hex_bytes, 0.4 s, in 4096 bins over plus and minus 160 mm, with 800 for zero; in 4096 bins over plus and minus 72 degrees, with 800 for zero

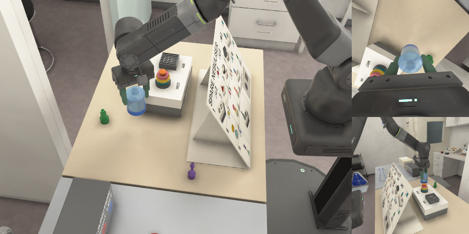R -110 797 757, -1 100 0, -89 -1 -46, 58. Base. Camera 1737, 1 76 65, 100 -1 0

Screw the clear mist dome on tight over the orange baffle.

64E4814498047FB5BA83B800800800
